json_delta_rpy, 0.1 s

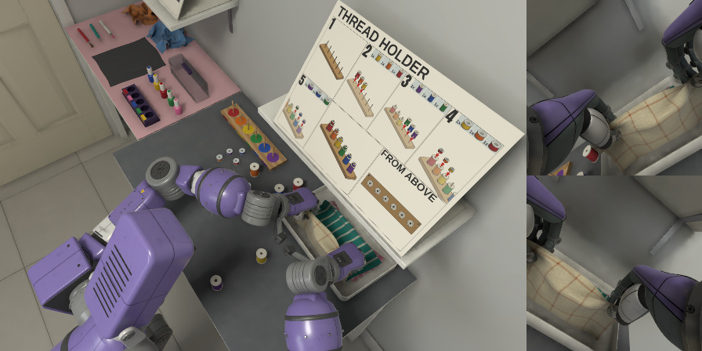R 678 -192 109, 26 -2 -97, 96 -9 26, 0, tips 16 42 122, 21 56 124, 4 58 125, -12 54 122. L 694 -26 109, 26 -3 -96, -96 9 -26, 0, tips 16 -42 122, 21 -56 125, 4 -56 124, -12 -52 122. Base. Camera 274 -368 1081, 34 45 -83, 79 -61 0

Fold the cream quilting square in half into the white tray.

{"right": {"position": {"x": 4.5, "y": -0.7, "z": -6.0}, "rotation": {"roll": 0.0, "pitch": 0.3, "yaw": 0.0}}, "left": {"position": {"x": 3.9, "y": -1.3, "z": -4.7}, "rotation": {"roll": 0.2, "pitch": 0.6, "yaw": 0.1}}}
